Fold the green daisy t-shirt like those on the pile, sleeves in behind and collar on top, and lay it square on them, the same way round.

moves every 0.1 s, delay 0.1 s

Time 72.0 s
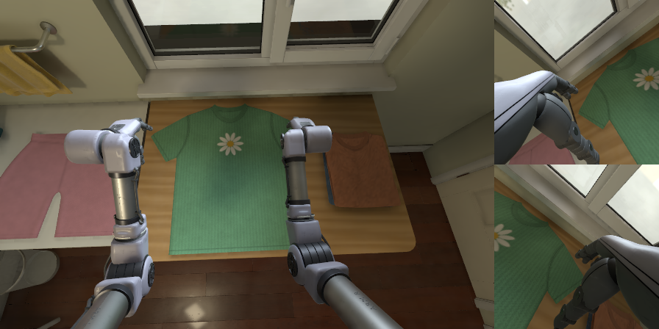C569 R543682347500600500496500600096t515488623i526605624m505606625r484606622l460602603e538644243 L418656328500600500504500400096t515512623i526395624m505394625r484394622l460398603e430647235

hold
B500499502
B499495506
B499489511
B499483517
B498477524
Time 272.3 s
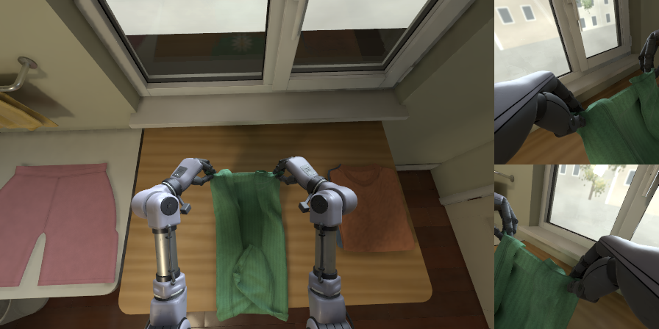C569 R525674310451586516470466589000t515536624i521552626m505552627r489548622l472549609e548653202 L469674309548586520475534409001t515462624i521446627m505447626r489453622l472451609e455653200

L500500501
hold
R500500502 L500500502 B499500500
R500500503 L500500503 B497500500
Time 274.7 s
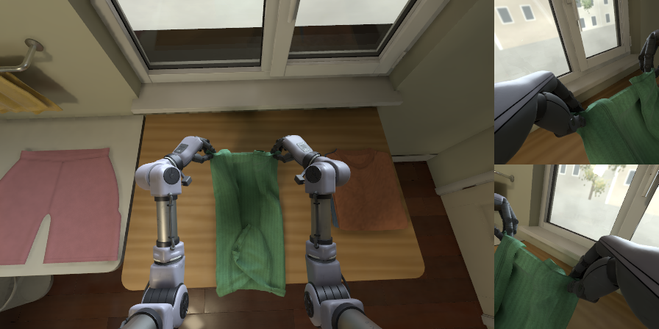C569 R524674330451586516470466589000t515536624i521552626m505552627r489548622l472549609e548652221 L468674329548586519475534409001t515462624i521446627m505447626r489453622l472451609e451652220

R499499517 L499500517 B483499500
R499500517 L499500517 B483499500
R499500517 L499500517500499500500 B482500500
R499500516 L499499517 B482500500
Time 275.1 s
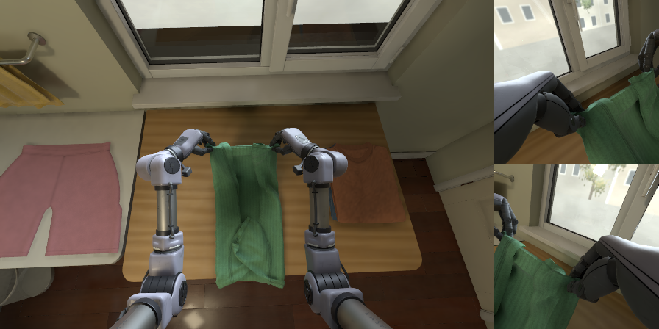C569 R523674337451586516470466589000t515536624i521552626m505552627r489548622l472549609e548651228 L467674336548586519475534409001t515462624i521446627m505447626r489453622l472451609e450651226

R499499517 L499499517 B482500500
R499500517 L499500517 B482499500
R499500518 L499500518 B483499500
R499499518 L499500518 B482500500
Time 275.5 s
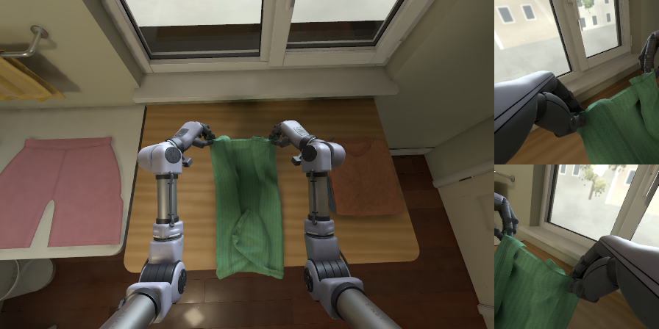C569 R523674344451586516470466589000t515536624i521552626m505552627r489548622l472549609e549649235 L467674343548586519476534409001t515462624i521446627m505447626r489453622l472451609e449649233

R499500518 L498500517 B482500500
R498500517 L497499516 B482500500
R499500517 L499499517 B482499500
R499499518 L499500518 B482499499
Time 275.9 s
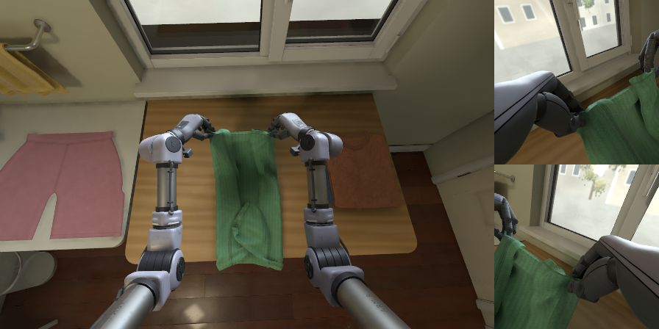C569 R522674351451586516470466589000t515536624i521552626m505552627r489548622l472549609e549647242 L466674350548586519476534409001t515462624i521446627m505447626r489453622l472451609e448646240

R499500517 L499500517 B482499499
R499499517 L498500517 B483500500
R499500516 L498500516 B483500500
R499500516 L498499516 B483500500
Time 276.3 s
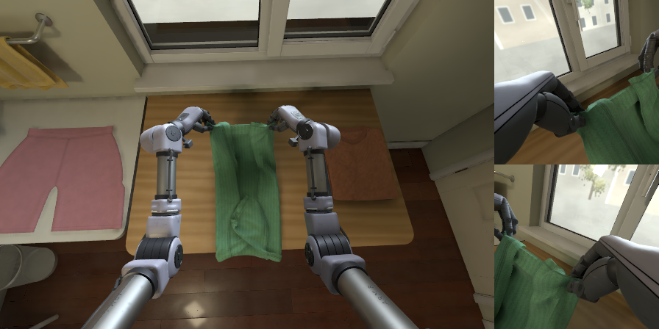C569 R522674358451586516470466589000t515536624i521552626m505552627r489548622l472549609e549643249 L466674357548586519476534409001t515462624i521446627m505447626r489453622l472451609e447643247

R499500515 L500499516 B484499500
R499499516 L499500516 B484499500
R499499516 L499500516 B484500500
R499500515 L499499515 B485500500
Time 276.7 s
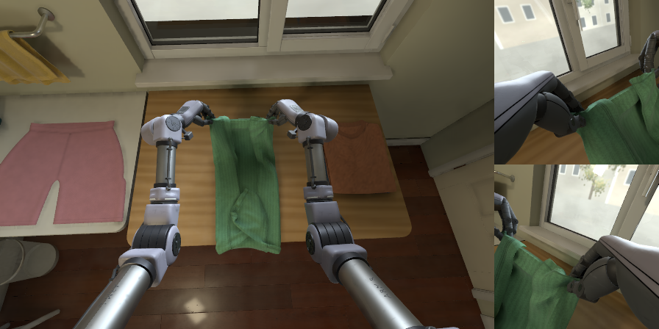C569 R521674365451586516470466589000t515536624i521552626m505552627r489548622l472549609e549640256 L465674364548586519476534409001t515462624i521446627m505447626r489453622l472451609e446638254

R498501514 L499500514 B485500500
R499499514 L499500514 B486499500
R499499513 L499500513 B486499500
R499500512 L499500512 B487500500
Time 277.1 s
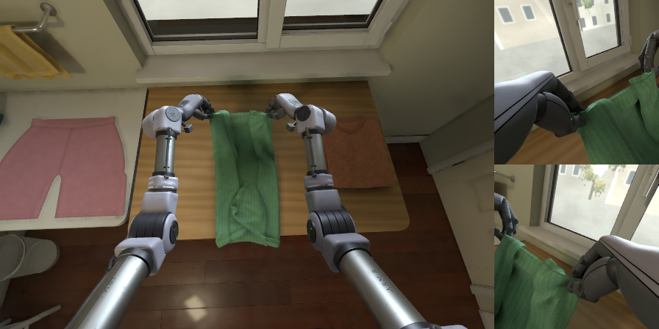C569 R521674371451586516470466589000t515536624i521552626m505552627r489548622l472549609e549635262 L465674370548586520476534409001t515462624i521446627m505447626r489453622l472451609e445634260

R500500512 L499499512 B488500500
R499500511 L498499511 B489500500
R500499511 L499499510 B489500500
R500500510 L499500510 B490500500
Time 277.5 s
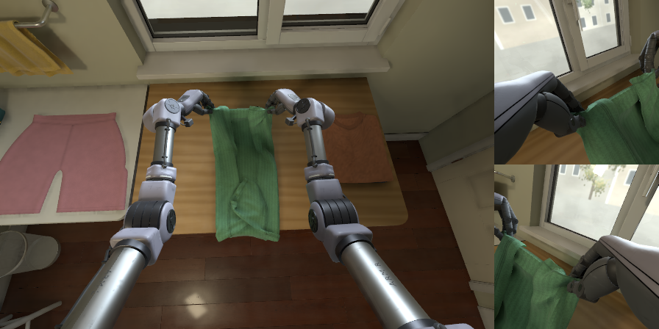C569 R520674376451586516470466589000t515536624i521552626m505552627r489548622l472549609e550631268 L465674375548586519476534409001t515462624i521446627m505447626r489453622l472451609e445629266

R499500509 L499500509 B491499500
R499500509 L500500509 B491499500
R500499508 L500500508 B492500500
R500501505 L499500506 B493500500
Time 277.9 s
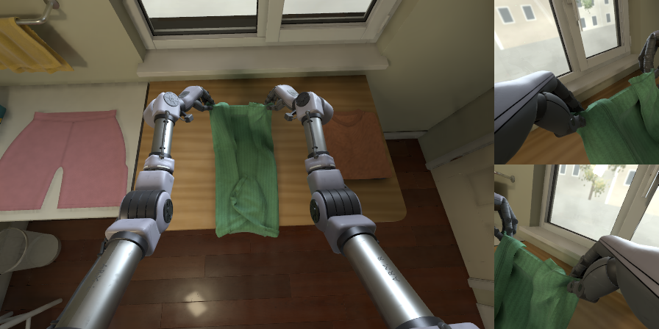C569 R520674380451586516470466589000t515536624i521552626m505552627r489548622l472549609e550626272 L464674379548586520476534409001t515462624i521446627m505447626r489453622l472451609e444623270

R499499506 L498499506 B494500500
R500499506 L499499506 B495500500
R500500505 L500500504 B495500500
R500500503 L500500503 B496500500
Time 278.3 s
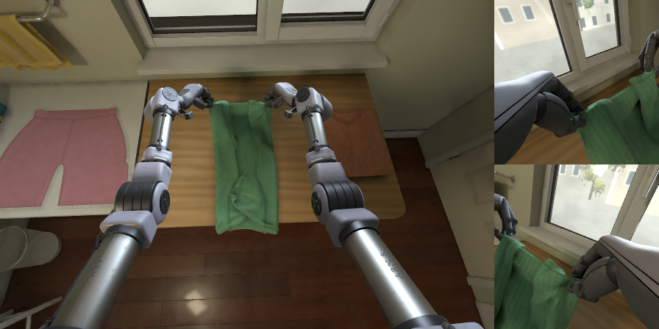C569 R520674382451586516470466589000t515536624i521552626m505552627r489548622l472549609e550622275 L464674381548586520476534409001t515462624i521446627m505447626r489453622l472451609e443618274

R500500502 L500500502
B499500499
R500499502
hold
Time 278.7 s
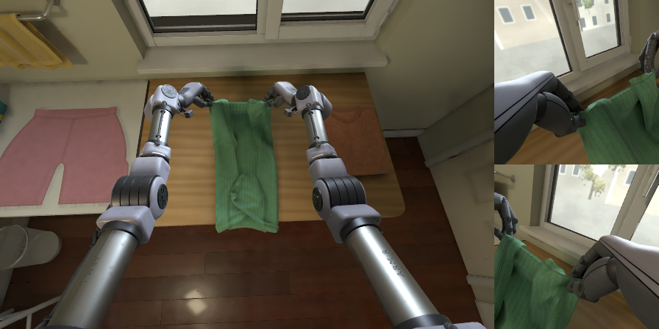C569 R520674384451586516470466589000t515536624i521552626m505552627r489548622l472549609e550620277 L464674383548586520476534409001t515462624i521446627m505447626r489453622l472451609e443616276

L500501500
L500500501
hold
hold
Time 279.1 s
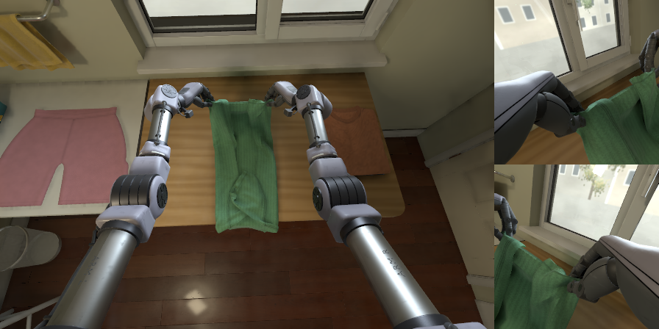C569 R520674384451586516470466589000t515536624i521552626m505552627r489548622l472549609e550620277 L464674383548586520476534409001t515462624i521446627m505447626r489453622l472451609e443615277

L500500500
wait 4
R500495496 L501495496
R501489490501500499500 L501489490501500501500
R501485482 L503485482501500502500
